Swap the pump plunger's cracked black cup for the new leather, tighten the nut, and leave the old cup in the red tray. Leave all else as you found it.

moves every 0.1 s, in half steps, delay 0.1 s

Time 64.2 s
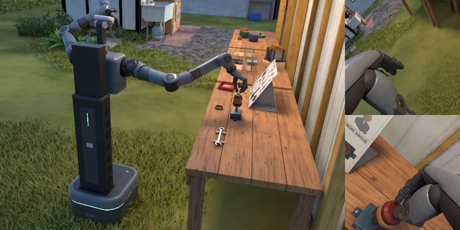C524 R605675741500600500599500486018t517530624i525564625m506565624r487540567e498662728 L384618924501600500469500405096t517513622i529394623m506393625r482393621e306622871

hold
hold
hold
hold
hold
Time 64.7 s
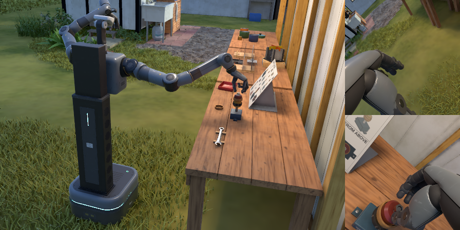C524 R605675741500600500599500486027t517525624i525569625m506568624r487540567e498662728 L384618924501600500469500405096t517513622i529394623m506393625r482393621e306622871

R499506497
R500514496
R501516498
R503512502
R521508512
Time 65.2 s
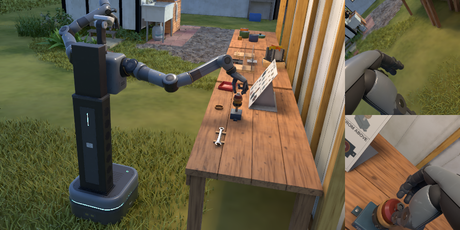C524 R605677741500600500599500486027t517525624i525569625m506568624r487540567e498663728 L384618924501600500469500405096t517513622i529394623m506393625r482393621e306622871

R533502515
R521498484
R496500447
R460502446t497504499
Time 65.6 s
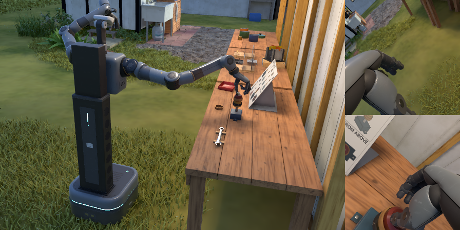C524 R609678742500600500599500486030t519522624i525569625m506568624r487540567e501660732 L384619924501600500469500405096t517513622i529394623m506393625r482393621e305622871

R434502459t494505499 L501496491
R450500498t495504499e469528466 L503494490
R483500545t499501500e494506494
R506500576t499500500e512492514 L499504509
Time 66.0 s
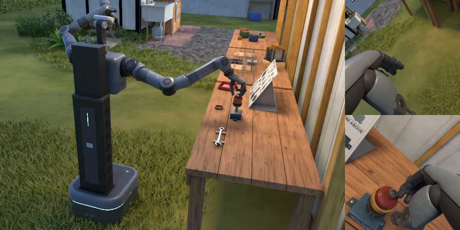C524 R600678735500600501599500485027t518525624i526569625m506568624r487540567e494667724 L384618923501600500469501405096t517513622i529394623m506393625r482393621e306622871

R519500586 L495506509
R545500566502492501500i500496500 L491506511
R566500541502488501500i499494499 L489510519497498501500
R539498477i500497500
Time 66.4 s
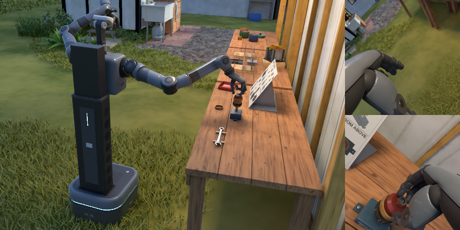C524 R607678746499600500599501485027t517526624i526569625m506568624r487540567e501661732 L383618923501600500469501405096t517513622i529394623m506393625r482393621e304622870

R497498422501500498500 L505496496
R455502411501502498500i500501500 L515490483503502499500
R434502447500502500500t498500500e451540441 L516494489
R452500499500502500500 L510500499500502500500
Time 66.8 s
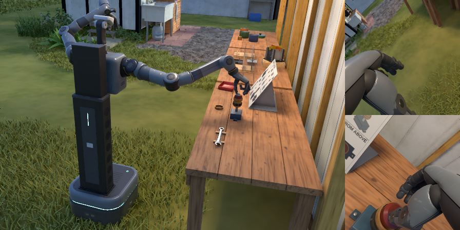C524 R604678735500600500599500486027t518524624i525568625m506568624r487540567e495666725 L383618924501600500469500405096t517513622i529394623m506393625r482393621e306622871

R483498553 L501502505
R506500580499498502500 L493504508
R520500584 L492502505500498500500
R548500568503492499500i500495500 L492504509
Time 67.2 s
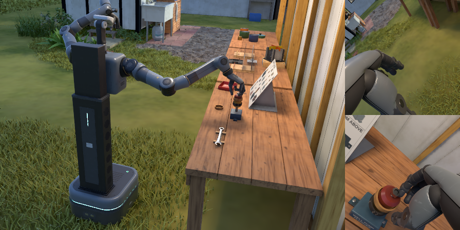C524 R599678736500600499598500481029t517525624i526572625m506568624r487540567e494666724 L386618923501600500467500406096t517513622i529394623m506393625r482393621e307622872

R569500545503488499500 L491510520497498501500
R541498482 L491512520497498501500
R499496427i500500499 L501498498500500500500
R456500414501502498500i500501500e465526449 L511490481503502499500
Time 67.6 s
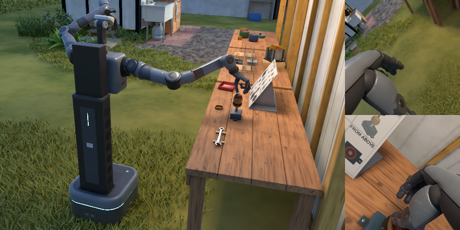C524 R610678747499600500599501487026t517525624i525568625m506568624r487540567e502660734 L381620926501600499471499404096t517513622i529394623m506393625r482393621e304622870

R432502442e449542437 L517492487
R448500470500502500500e464528458 L512500500500502500500
hold
R499498513 L494504506
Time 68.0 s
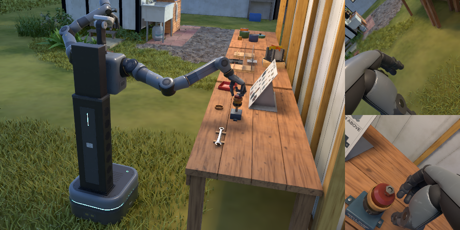C524 R599678731501600501599500485027t517525624i526569625m506568624r487540567e493667722 L385618923501600500468500405096t517513622i529394623m506393625r482393621e307622871

R504500514499498502500 L492502502
R501500505 L495498497
R499500502 L498498496
R500500500
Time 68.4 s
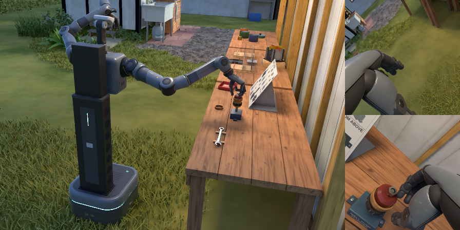C524 R600678734500600500599500486027t517525624i526569625m506568624r487540567e494666723 L384619924501600500468500405096t517513622i529394623m506393625r482393621e306622871

R500500504
R501500531
R503500555 L500500500
R508500572
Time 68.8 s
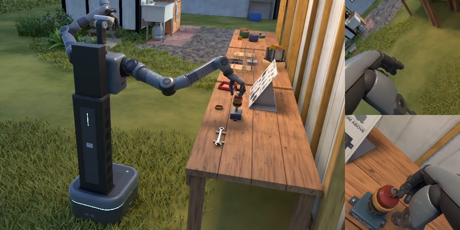C524 R599678735500600500599500485028t517525624i526570625m506568624r487540567e494667724 L384618924501600500468500405096t517513622i529394623m506393625r482393621e306622871

R521500587i500497499 L500504507500498500500
R547500570503492499500 L497508517
R567500544503488499500i499494499 L493512524497498501500
R540498475i500497500 L491508516
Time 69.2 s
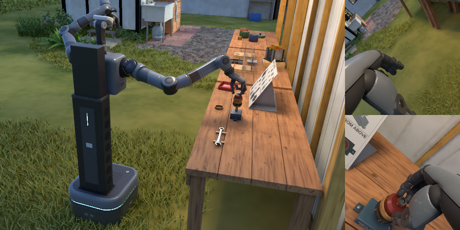C524 R604678743500600501599500484028t517525624i526570625m506569625r487540567e498664728 L384617922501600501469501405096t517513622i529394623m506393625r482393621e306622871

R498496420i500500501e489496484 L501496494
R454502413501502498500i500501500e461528447 L513490482503502499500
R432502446i500501500 L515494490502504501500
R452502502 L509502501
